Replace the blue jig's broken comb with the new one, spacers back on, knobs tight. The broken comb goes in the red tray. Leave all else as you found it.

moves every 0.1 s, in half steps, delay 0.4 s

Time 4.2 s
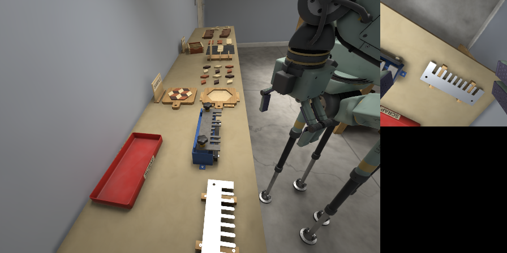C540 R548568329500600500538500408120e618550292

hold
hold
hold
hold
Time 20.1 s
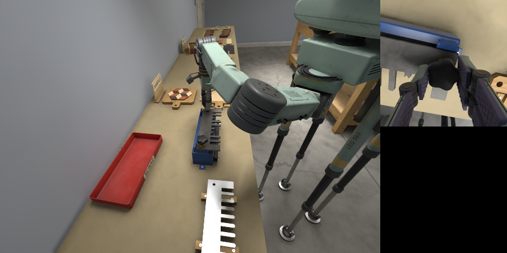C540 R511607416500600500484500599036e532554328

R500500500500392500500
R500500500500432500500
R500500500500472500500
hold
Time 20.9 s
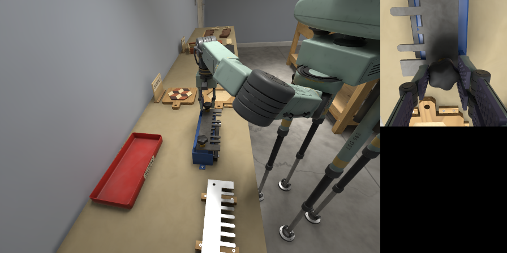C540 R511607416500600500402500519036e534549328

hold
R500500500500508500500
R500500500500544500500
R500500500500586500500e477544497
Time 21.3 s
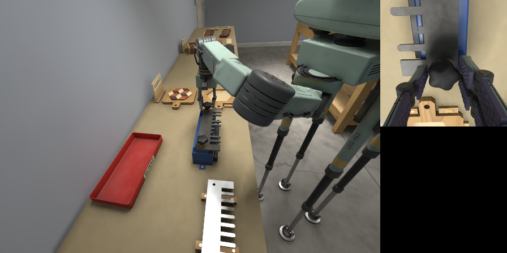C540 R511607416500600500402500519045e534549328

R500500500500610500500
R500500500500614500500
R500502500500614500500e477552503
R500500500500614500500e486530504
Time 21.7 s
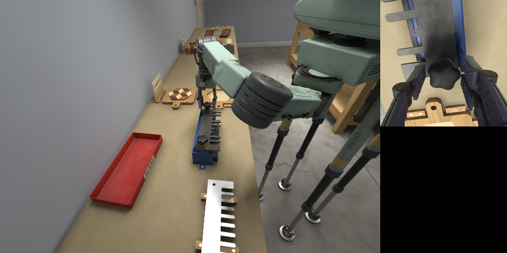C540 R512607416500600500408500538047e534550328

R500500500500614500500e493514503
R500500500498616501500e500496500
R500502500500616500500e500500500
R500500500500616500500e502496499
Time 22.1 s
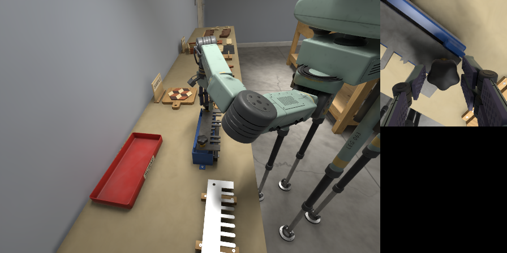C540 R512607416500600500463500593047e529561328

R500500500500612500500e500500500
R500500500500614500500e502496499
R500500500500614500500e500500500
R500500500500614500500e496510500
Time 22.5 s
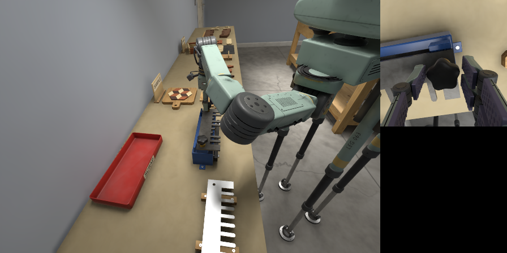C540 R511607416500600500542500591047e528562329

R500500500500616500500e497506499
R500502500500614500500e500502500
R500500500500616500500e504494498
R500500500500614500500e500502500
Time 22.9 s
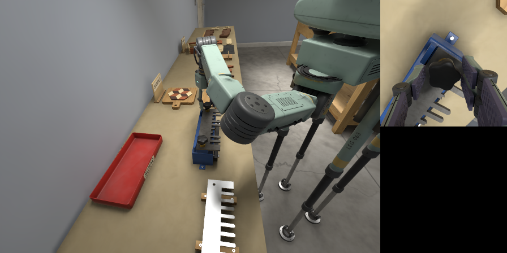C540 R511607416500600500595500532047e528562329

R500500500500614500500e502496499
R500500500500616500500e498504501
R500500500500614500500e502496499
R500500500500614500500e500502500
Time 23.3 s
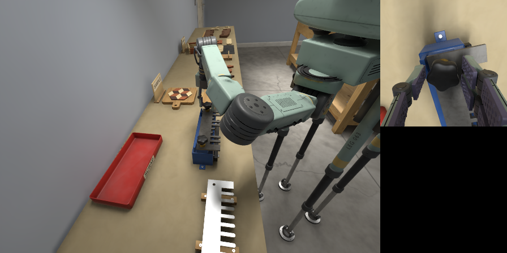C540 R512607416500600500589500454047e528563329

R500500500500616500500e502496499
R500500500500616500500e498504501
R500500500500614500500e502496499
R500502500500614500500
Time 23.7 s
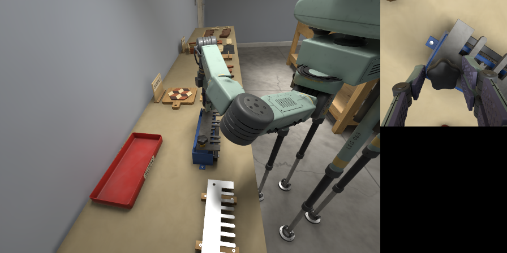C540 R511607416500600500529500404047e528563329

R500500500500616500500
R500500500500608500500e484540507
R500500500500570500500
R500500500500530500500
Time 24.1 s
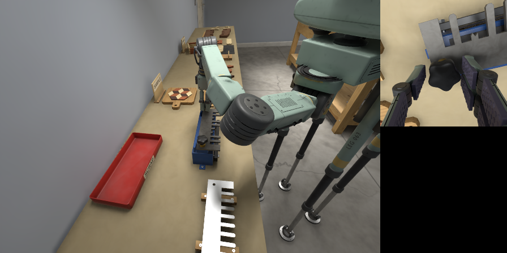C540 R511607416500600500451500413047e528563328

hold
R500500500500500500460
R500500500500500500460
R500500500500500500460
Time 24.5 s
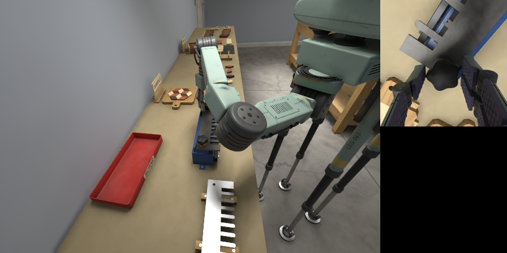C540 R512607416500600500410500457047e526569329

R500500500500498500460
hold
hold
hold
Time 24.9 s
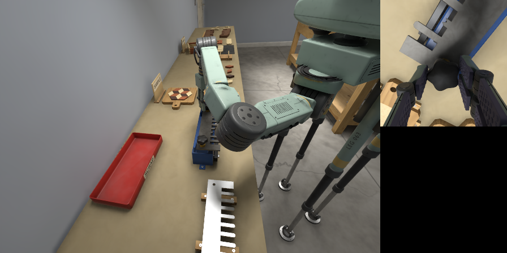C540 R512607416500600500409500458037e525569329

hold
R500500500500456500500
R500500500500412500500
R500500500500388500500
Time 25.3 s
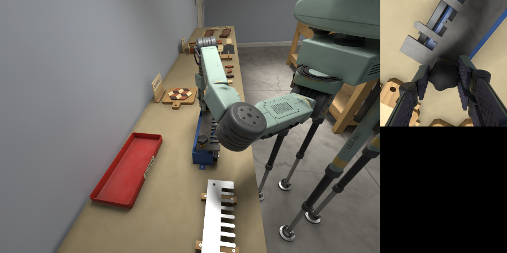C540 R511607416500600500409500458036e525569329

R500500500500386500500
R500500500500384500500e523444498
R500500500499384498500
R500500500499386498500e513468501
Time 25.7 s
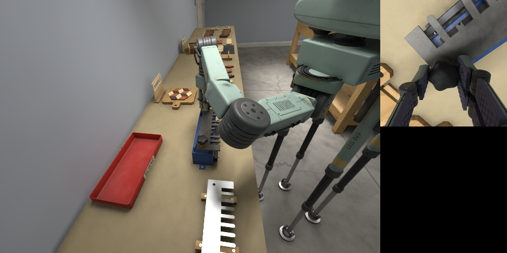C540 R511607416500600500432500427036e527566329

R500500500500384500500e507484501
R500500500500384500500e501498502
R500500500500386500500e501496502
R500500500500386500500e496508500
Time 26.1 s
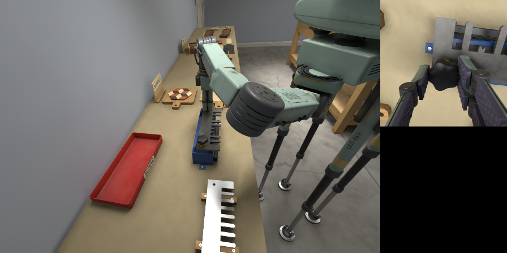C540 R512607416500600500506500400036e531556328

R500500500500386500500e501496502
R500500500500384500500e498502501
R500500500500384500500e504490500
R500500500500384500500e500500500
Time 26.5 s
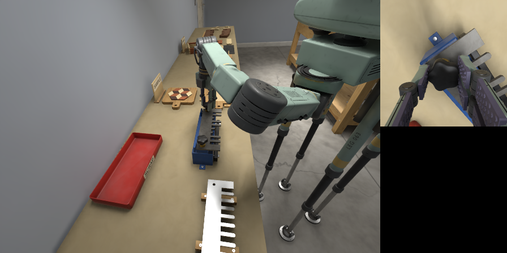C540 R512607416500600500576500435036e532554328

R500500500500384500500e500500500
R500500500500386500500e497506499
R500500500500386500500e502496499
R500500500500386500500e500500500
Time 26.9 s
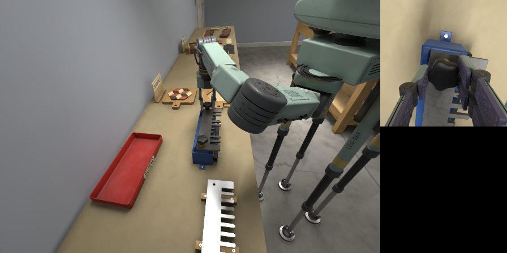C540 R512607416500600500599500511036e532554328

R500500500500386500500e497506499
R500500500500388500500e500502500
R500500500500386500500e502498499
R500500500500384500500e504494498
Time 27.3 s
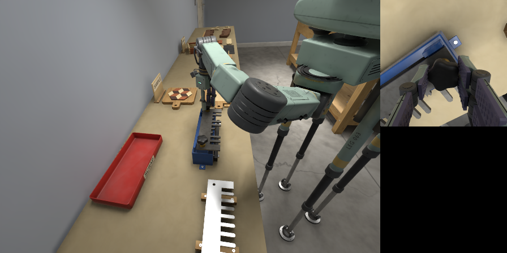C540 R511607416500600500560500580036e532553328

R500500500500384500500e497506499
R500500500500384500500e502496499
R500500500500386500500e500500500
R500500500500386500500e504490500
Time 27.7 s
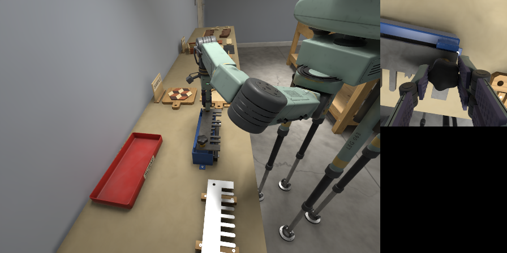C540 R511607416500600500486500599036e532554328

R500500500500394500500
R500500500500428500500
hold
hold
